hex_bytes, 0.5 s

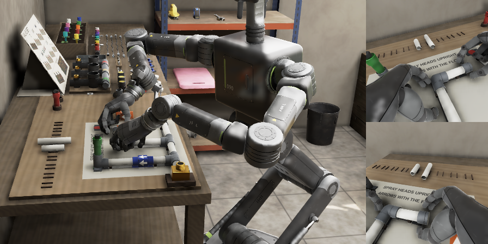R -211 680 1557, 8 78 -62, -99 0 -12, 42, tips 15 19 124, 24 74 125, 7 79 125, -10 40 66, -21 39 59. L -154 678 1436, -8 88 46, 99 0 16, 52, tips 15 -13 124, 24 -80 125, 7 -80 126, -10 -40 66, -22 -39 59. Base. Camera 1571, 1 38 92, 100 -2 0

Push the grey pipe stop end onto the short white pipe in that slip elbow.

77E80176765048EAC19378008008008008008007F87BE7F880080080080080080080080080080080080077F800800800800800800800800800800800800800800800800800800
